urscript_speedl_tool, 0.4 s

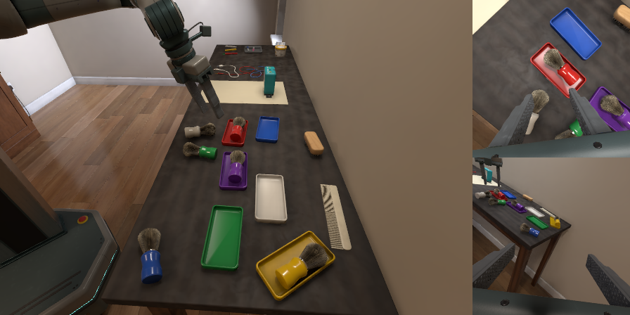R -455 245 -4, 88 31 36, 44 -23 -87, 128. L -77 341 621, 33 94 10, 68 -16 -71, 63. Camera 439, 0 65 76, 100 1 0

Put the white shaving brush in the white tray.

speedl(in_tool([0.000, 0.000, 0.000, 0.00, 0.00, 0.00]), a=5) # right
rq_move(0) # right
speedl(in_tool([-0.058, -0.059, -0.008, -0.09, -0.04, 0.73]), a=5) # left
rq_move(129) # left
